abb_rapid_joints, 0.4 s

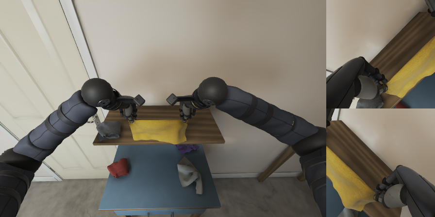R joints 76 36 -63 117 -127 92 -122, 527 -88 1282, 4 1 -100, 98 21 4, 0, tips 15 37 125, 22 51 126, 4 49 126, -13 47 121, -28 49 109. L joints 62 35 -45 120 47 -101 47, 524 128 1283, 5 -1 -100, -98 20 -5, 0, tips 16 -39 125, 23 -52 126, 4 -47 125, -13 -47 121, -28 -48 110. Torso joints 914. Base. Head 0 38. Camera 137 0 1639, 79 0 -62, 0 -100 0
T_ROB_R: MoveAbsJ [76.2,36.1,-62.7,117.2,-126.9,92.4,-122.0], vmax, fine, tool0;
T_ROB_R: g_MoveTo 0.0;
T_ROB_R: Set_thumb [15.5,37.2,125.3];
T_ROB_R: Set_index [21.9,50.7,125.7];
T_ROB_R: Set_middle [3.7,48.6,126.0];
T_ROB_R: Set_ring [-12.5,47.2,121.5];
T_ROB_R: Set_little [-27.6,49.2,109.3];
T_ROB_L: MoveAbsJ [62.2,35.5,-44.8,120.2,47.3,-100.8,47.5], vmax, fine, tool0;
T_ROB_L: g_MoveTo 0.0;
T_ROB_L: Set_thumb [16.4,-38.7,124.9];
T_ROB_L: Set_index [22.8,-52.1,126.1];
T_ROB_L: Set_middle [3.7,-47.3,125.4];
T_ROB_L: Set_ring [-12.6,-46.6,121.2];
T_ROB_L: Set_little [-28.0,-48.4,109.5];
Set_torso [914.4];
Set_base [0.0,0.0,0.0];
Set_head [-0.1,38.0];

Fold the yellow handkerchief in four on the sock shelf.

T_ROB_R: MoveAbsJ [71.0,37.6,-64.6,121.3,-131.9,90.8,-119.6], vmax, fine, tool0;
T_ROB_R: Set_thumb [16.3,52.4,120.3];
T_ROB_R: Set_index [20.5,41.8,122.4];
T_ROB_R: Set_middle [4.5,44.1,123.7];
T_ROB_R: Set_little [-27.5,49.7,109.2];
T_ROB_L: MoveAbsJ [56.3,37.7,-46.7,124.3,43.3,-97.9,49.4], vmax, fine, tool0;
T_ROB_L: g_MoveTo 0.2;
T_ROB_L: Set_thumb [16.6,-52.4,120.3];
T_ROB_L: Set_index [20.7,-41.6,122.1];
T_ROB_L: Set_middle [4.6,-44.3,123.2];
Set_head [0.0,38.0];
